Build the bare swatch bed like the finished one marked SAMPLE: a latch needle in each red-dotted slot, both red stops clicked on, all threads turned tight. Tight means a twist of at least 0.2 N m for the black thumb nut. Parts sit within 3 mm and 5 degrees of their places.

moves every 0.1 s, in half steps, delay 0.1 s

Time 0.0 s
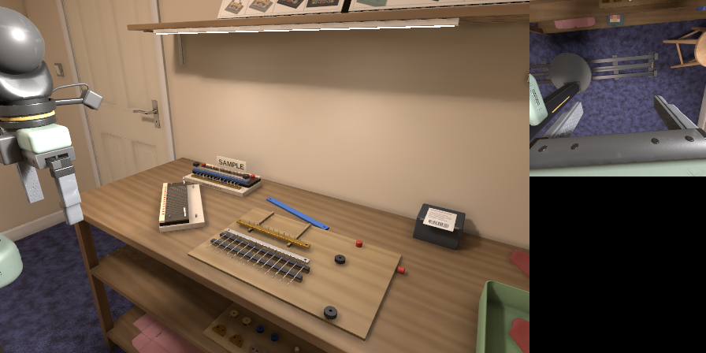C523 R419558357500600500583500444110e340487399

hold
B500496500
B500487500
B500475499
B500463499
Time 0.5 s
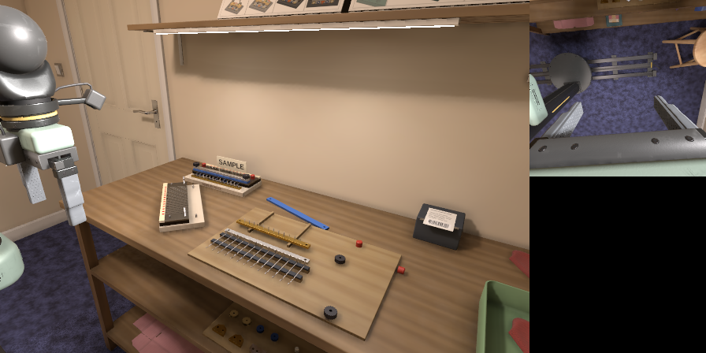C523 R423558354500600500583500444110e344487396

B500453499
B499445499
B499439498
B500436498
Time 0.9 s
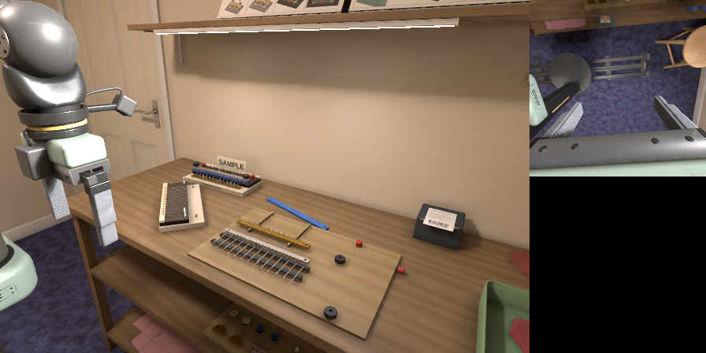C523 R442558340500600500583500444110e363487383

B501437498
B500440499
B499446499
B500453499
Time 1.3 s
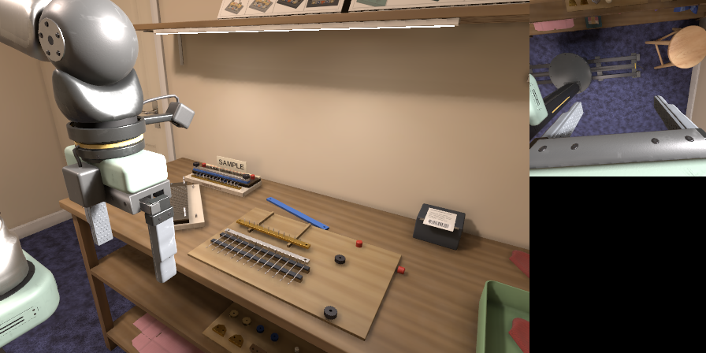C523 R464558325500600500582500443110e385487367

B501463499
B501474499
B500486499
hold
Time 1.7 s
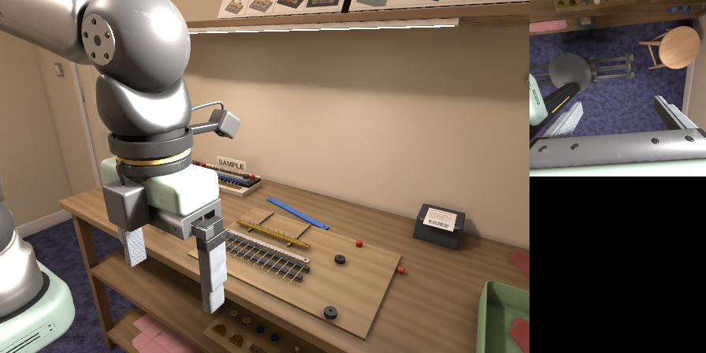C523 R475558318500600500582500443110e396487360

hold
hold
hold
hold
hold
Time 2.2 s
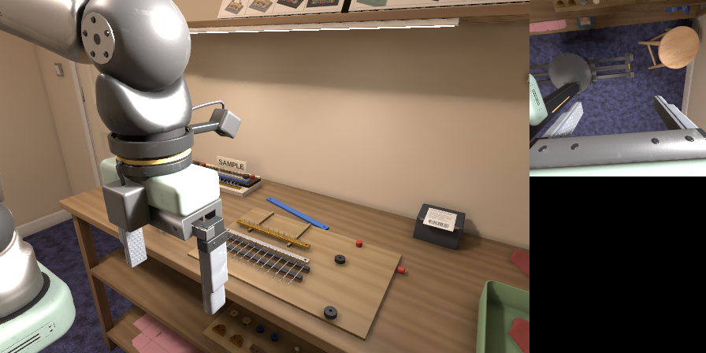C523 R474558318500600500582500443110e395487361

R504502513500496500460
R509506530500490500460
R516512556500480500460
R525518578500474500462
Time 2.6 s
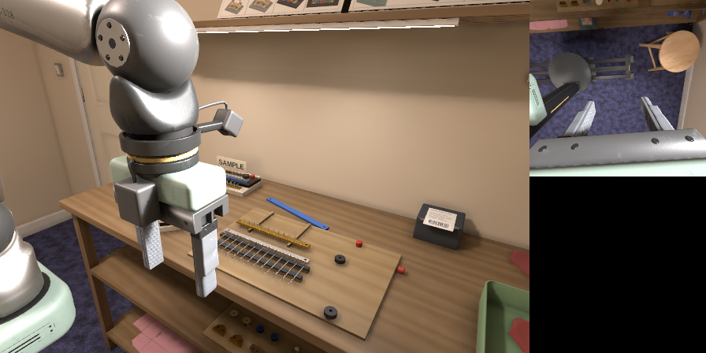C523 R476559324500600500587500450050e395486362

R531522599500468500500
R535524612500462500500
R534526616500460500500
R536526616500460500500
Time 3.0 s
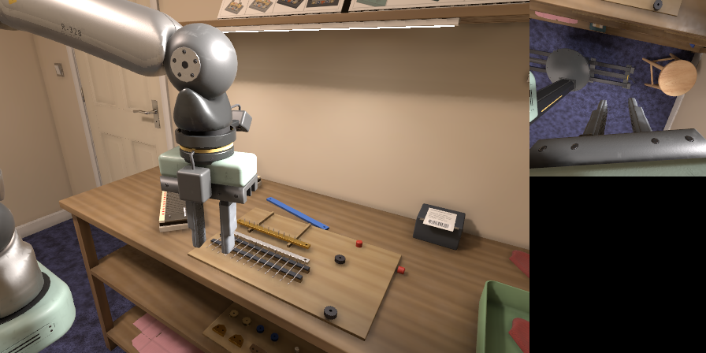C523 R483564348500600500597500475032e397486367

R535526618500460500500
R535526618502460500500
R535526618502460500500
R537526619500460500500
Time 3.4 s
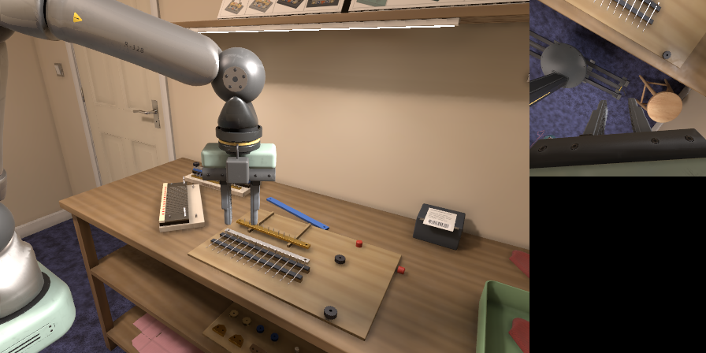C523 R491570374499600500600501506032e404489371

R537526619500460498500
R535526618500460498500
R534526616500460500500e553528522
R535526618500460500500
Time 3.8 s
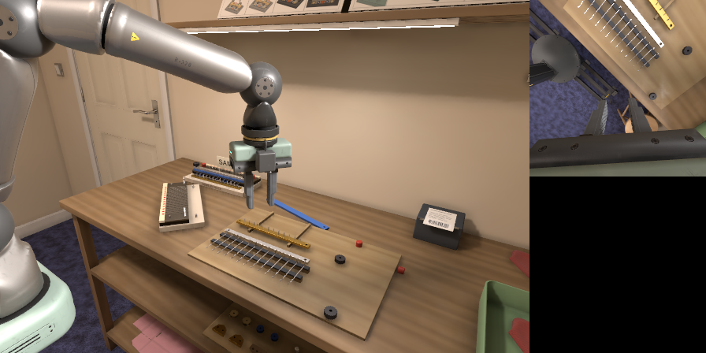C523 R498576400500600499593501536032e415494377

R536526616502460500500
R535526618502460500500
R536528616500460498500
R534526614500462498500
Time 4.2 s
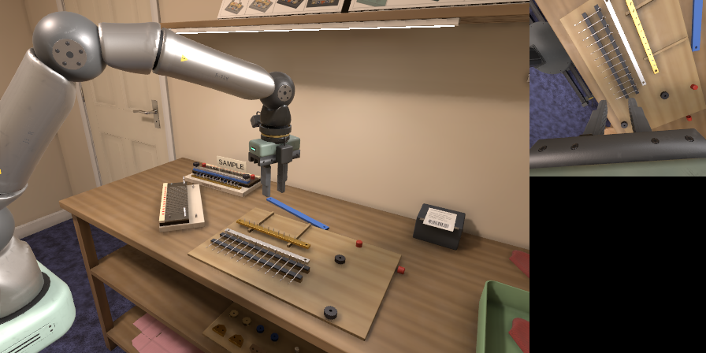C523 R506582426500600500578501563032e428504386

R532524605500464498500
R530522593502468500500
R525516578502474500500
R520514560500480498500
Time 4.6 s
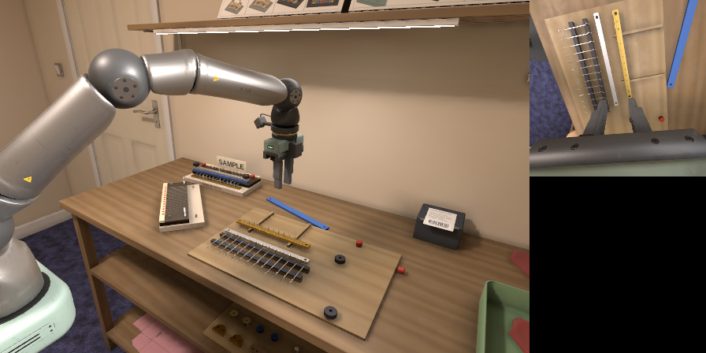C523 R512586447499600500560501580032e438517397

R511510541500488498500
R508506526500494500500
R504502513
hold
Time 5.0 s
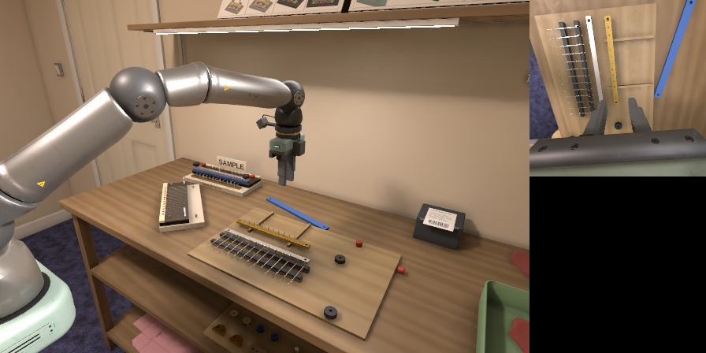C523 R514588453500600500555501583032e440522402

hold
hold
hold
R496510499
R492524501502500498500
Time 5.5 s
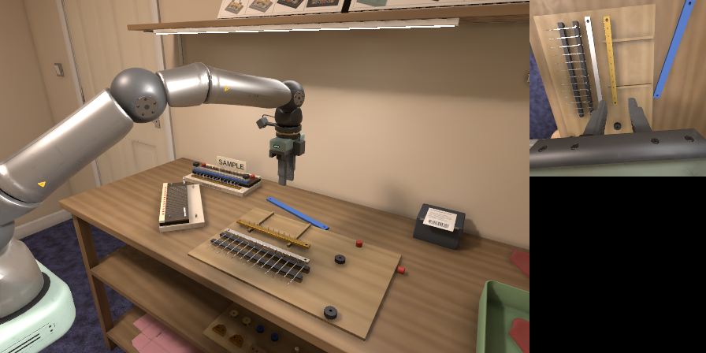C523 R514589453500600500555500583032e440521402

R487542504
R481560505
R475580506
R473592505
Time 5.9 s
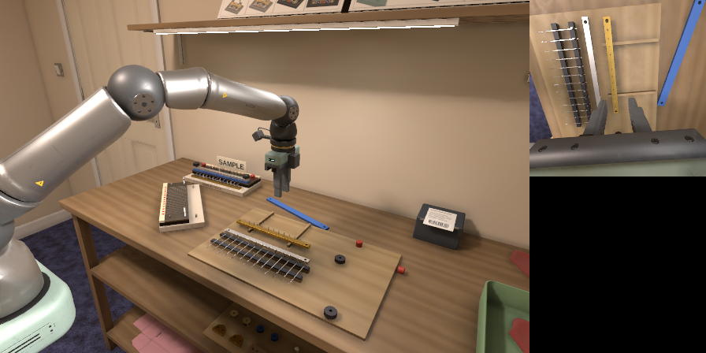C523 R510602454500600501555499583032e440520401

R475592506
R479586506
R483574503
R487564502500502500500
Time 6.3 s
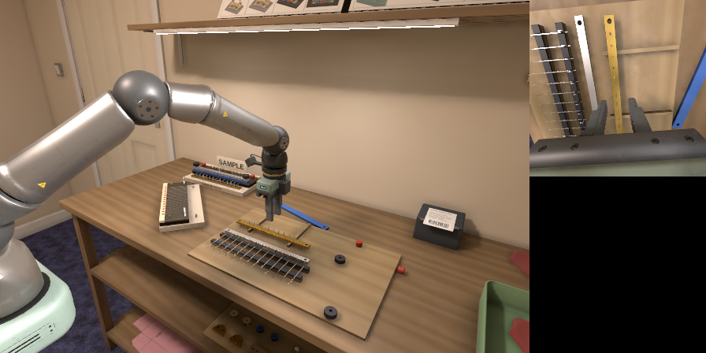C523 R505620455500600501555499583032e442524402

R494552501
R498542502
R500528500
R500518500
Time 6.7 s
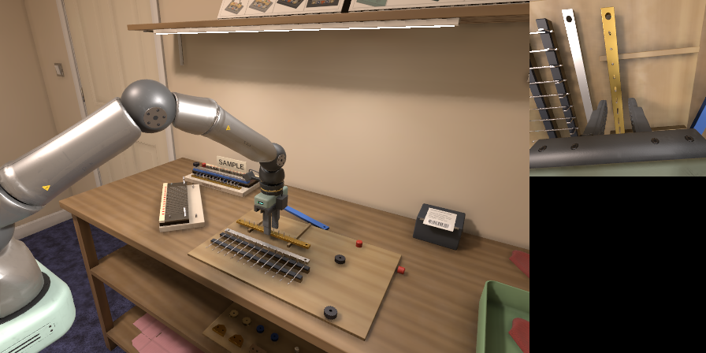C523 R504630456500600501556499583032e444528404

R500508500
hold
hold
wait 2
R500500500500500500468
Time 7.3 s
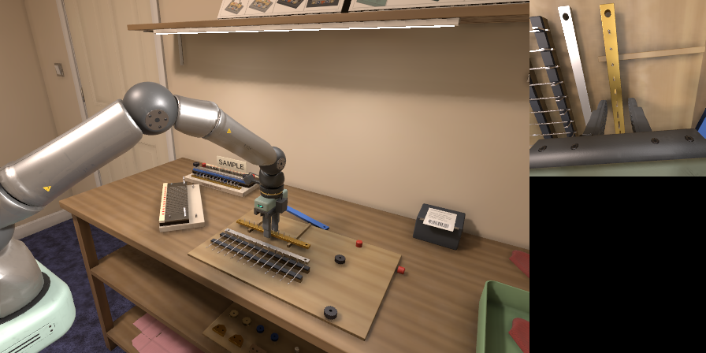C523 R504631456500600501556499583032e444528404

hold
hold
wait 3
R500486500
R500472500
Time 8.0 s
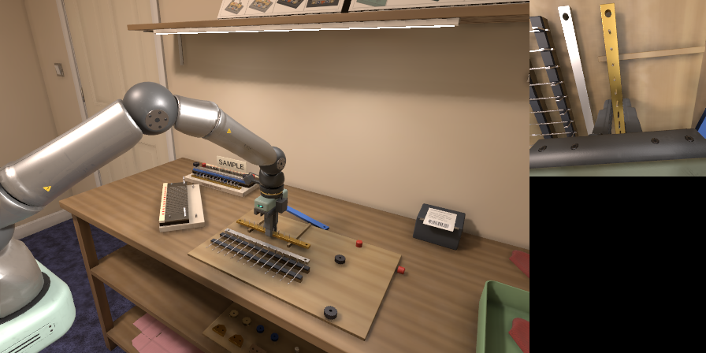C523 R504631456500600500556500583015e444528404

R495448503
R488430510
R470418529500506500500
R453422548500510500500
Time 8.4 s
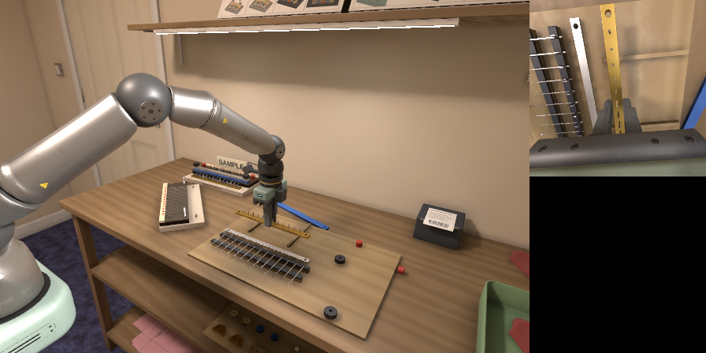C523 R502618457500600501557499582015e439520403

R435440565498512500500
R426460574498512502500
R418478581500512502500
R418486581500512500500
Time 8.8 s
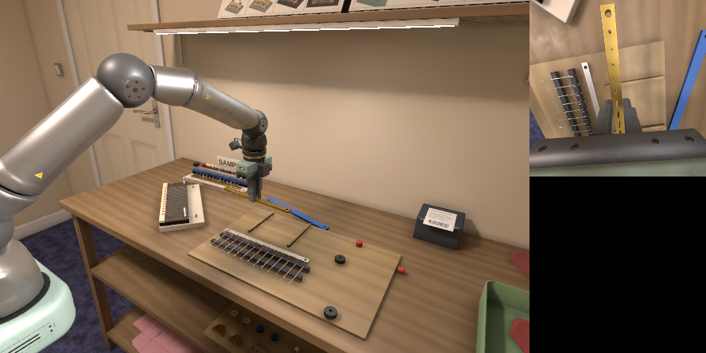C523 R487607472500600500564500577015e430514411

R418490583500512500500
R418492583500510500500
R419492579500510500500
R421490577502512500500
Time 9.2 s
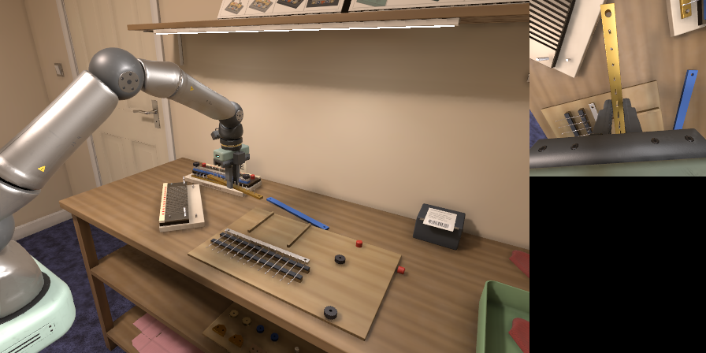C523 R469605490500600500571500571015e422513421

R430492571502510500500
R438494562500508500500
R450494550500506500500
R463494538500506500500
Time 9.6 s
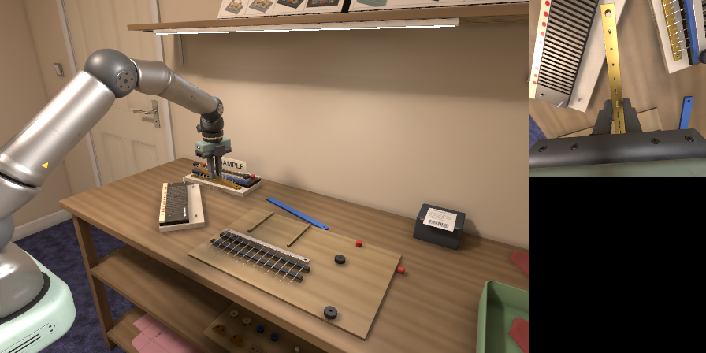C523 R454604504500600500576500565015e416515428

R473496524
R483498517
R492498509
hold
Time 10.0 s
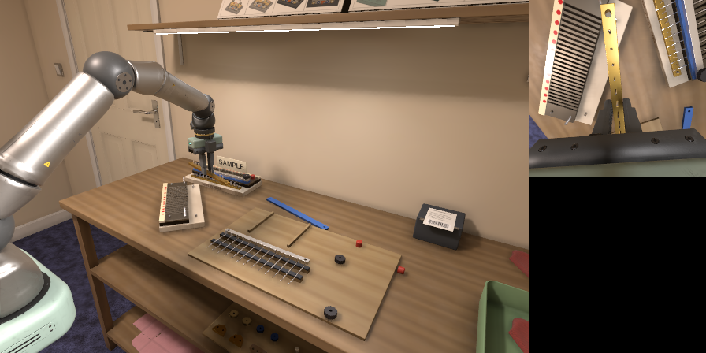C523 R449603510500600500577500564015e414516431

hold
R490502498500506500500
R480508496500514500500
R468518496500522500500
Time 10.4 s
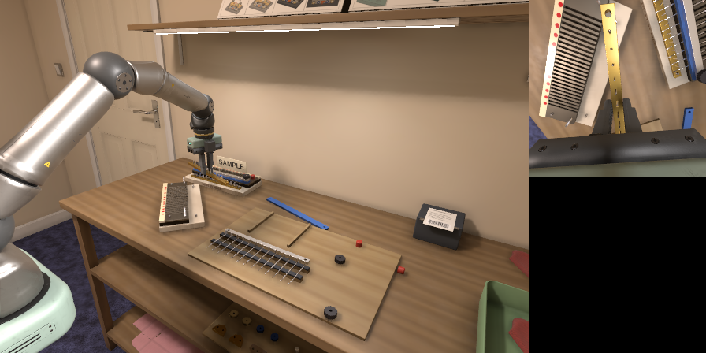C523 R447604509500600500579500561015e413515431

R460528495500530500500
R458536494500532500500
R464540496500532500500
R476548498500532500500
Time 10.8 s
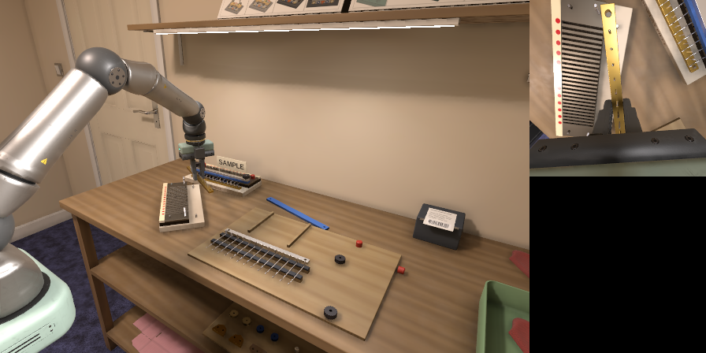C523 R439611508500600500591500542015e409513432

R484552499500528500500
R492550499500516500500
R496544499e512518510
R498532500
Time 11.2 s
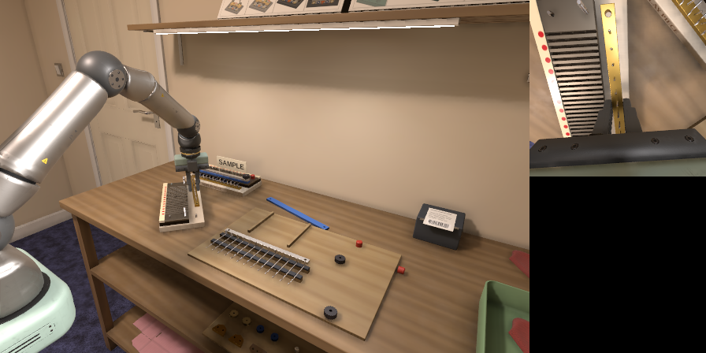C523 R436622508500600500596500526015e410517436

R500518500
R500508500
hold
R500498500
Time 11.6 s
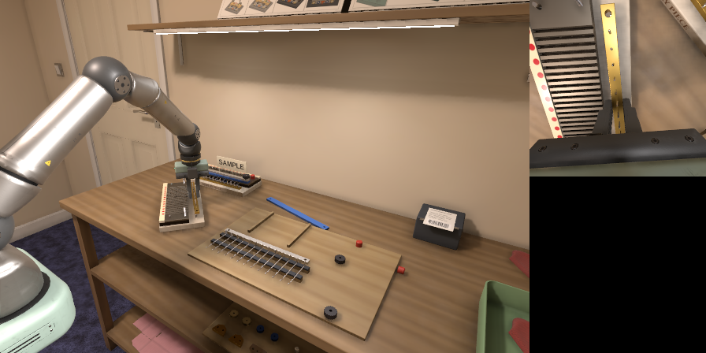C523 R436626508500600500596500527015e410518437

hold
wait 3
R500500500500504500500
R500502500
R498506500500502500500
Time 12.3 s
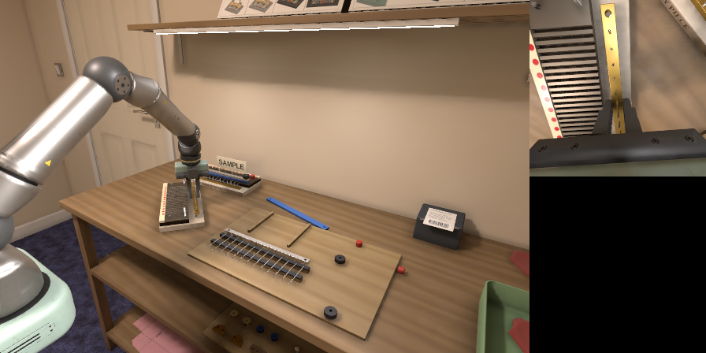C523 R436626508500600500597500525015e410518437

R500508498
R500510498
R500510500
R500510500
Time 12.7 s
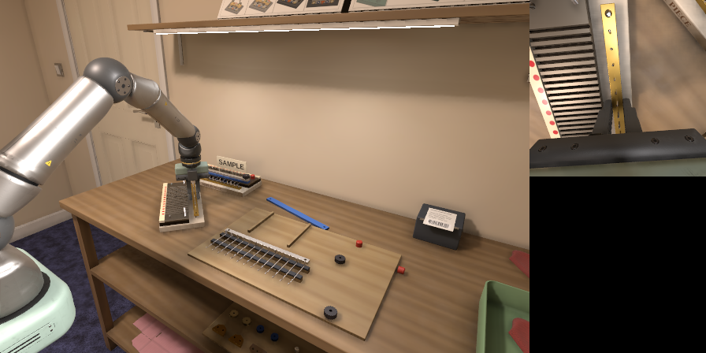C523 R436628508500600500597500524015e411519437

R500510500
hold
hold
hold
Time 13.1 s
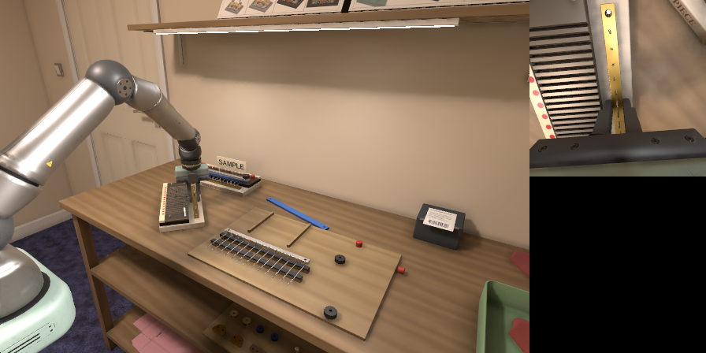C523 R436630508500600500597500524015e411520438

hold
R500502500500500500510
R500502500500500500506
hold
hold
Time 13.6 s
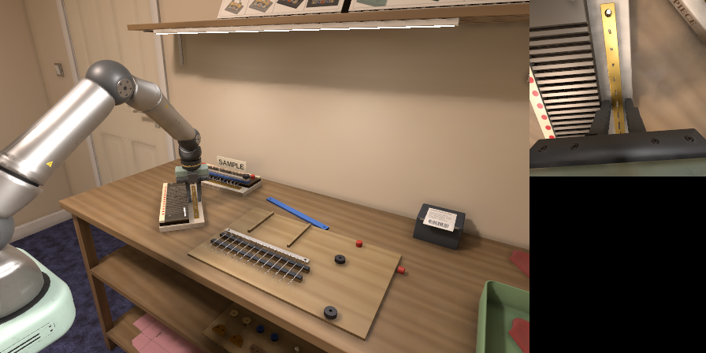C523 R436630508500600500597500524021e411520438

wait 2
R500486500
R501468496500502500500
R506442487500510500500
R517426473500522500488
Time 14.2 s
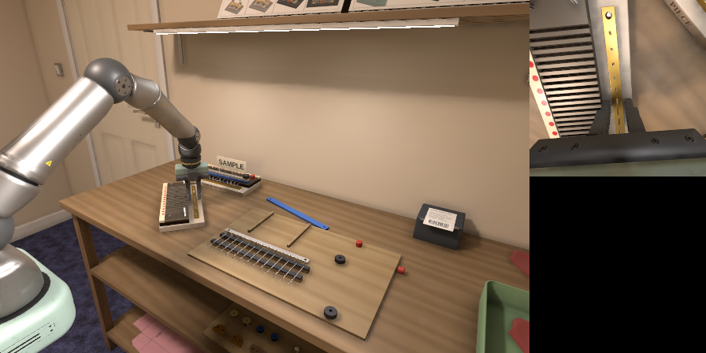C523 R436625507500600500597500523021e410516435

R537432444500532500500
R554450416500540502500
R563474400500544502500
R566496394500544500500
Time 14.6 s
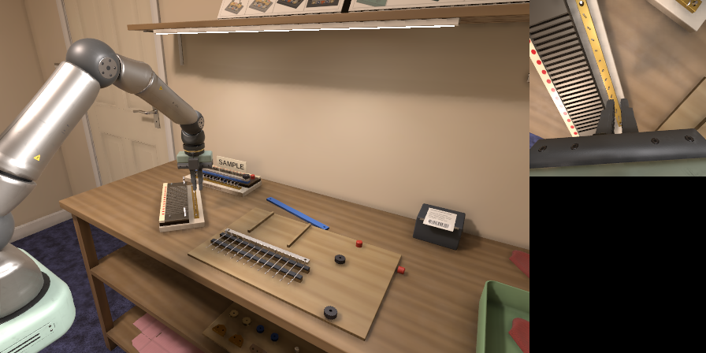C523 R445612493500600500600500497009e409506423

R568508392500544500500
R568512392498544500500
R563518400498542500500
R555528412500538500500
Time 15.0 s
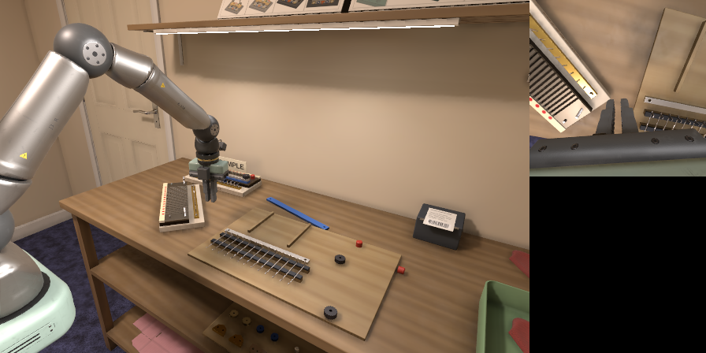C523 R460614470500600500593500464009e412502414

R546538427500532500500
R534546445500524500500
R520548467498512500500
R509544485498504500500
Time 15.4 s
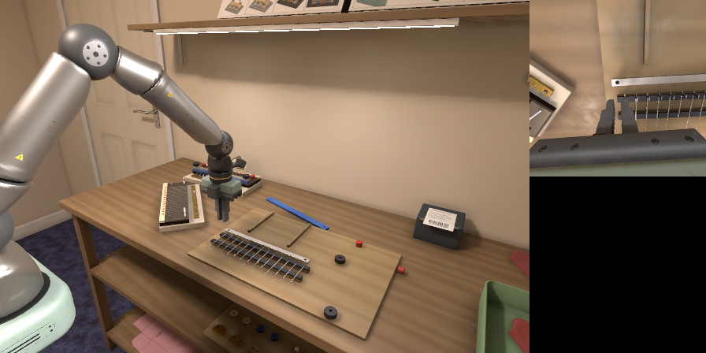C523 R469623455500600500583500445009e418505412

R503536496
R500522498
R500510500
hold
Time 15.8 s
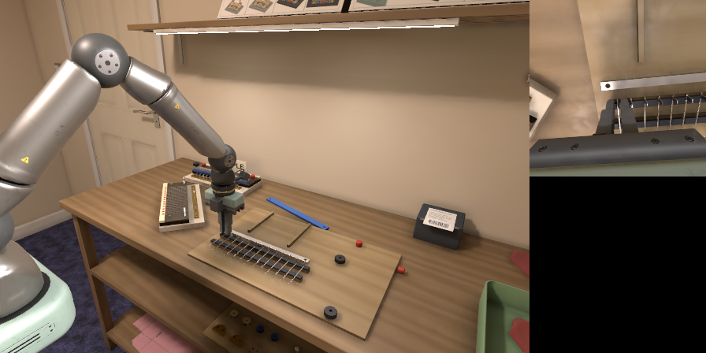C523 R470629454500600500583500444009e420507414

hold
hold
hold
R500500500500500500491
hold
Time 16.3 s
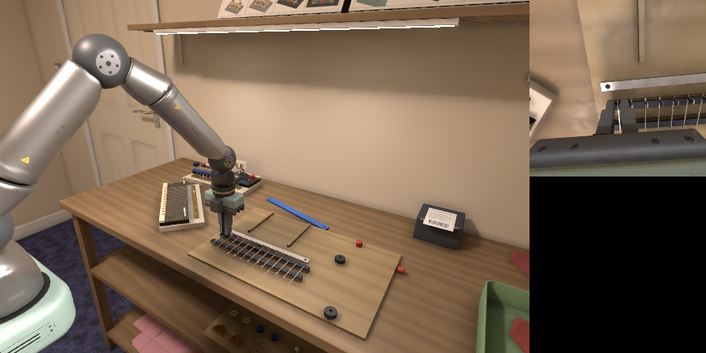C523 R470630454500600500583500444001e420507414

hold
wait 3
R500488500
R498474502500496500500
R491456504502480500500
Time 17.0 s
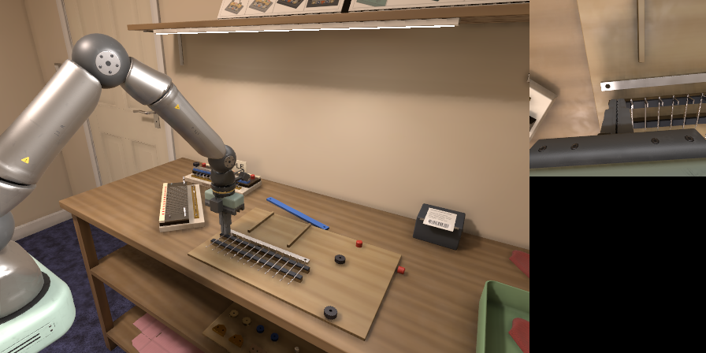C523 R470628454500600500583500444001e419506413

R482448509500460500500
R469450515500438500500
R457460525500422500500
R451470526500416500500
